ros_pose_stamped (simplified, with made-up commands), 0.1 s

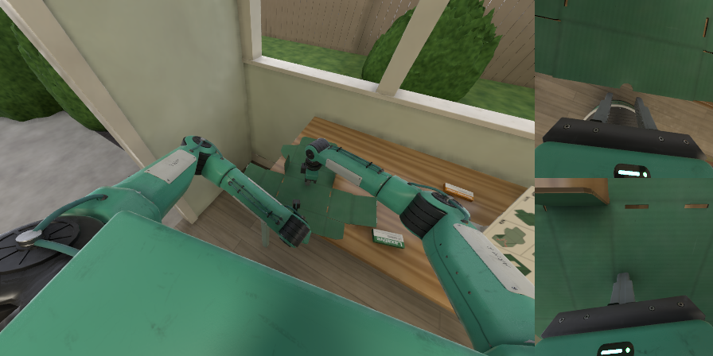R 649 20 15, 1 0 -100, -99 -17 -1, 0. L 402 23 -5, 35 0 -94, 0 -100 0, 41. Base. Camera 124 26 684, 57 21 -79, 35 -94 0
right_pose: {position: {x: 0.6486, y: 0.0204, z: 0.0149}, orientation: {x: -0.763, y: 0.646, z: -0.002, w: 0.002}}
right_gripper: {position: 0.0000}
left_pose: {position: {x: 0.4022, y: 0.0232, z: -0.0051}, orientation: {x: -0.984, y: 0.001, z: -0.177, w: 0.002}}
left_gripper: {position: 0.0410}
base: {forward: 0.0000, left: 0.0000, turn_left: 0.000}

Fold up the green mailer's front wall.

right_pose: {position: {x: 0.6480, y: 0.0204, z: 0.0096}, orientation: {x: -0.764, y: 0.645, z: -0.001, w: 0.001}}
left_pose: {position: {x: 0.4025, y: 0.0234, z: -0.0048}, orientation: {x: -0.984, y: 0.001, z: -0.176, w: 0.002}}
base: {forward: 0.0001, left: 0.0000, turn_left: 0.000}
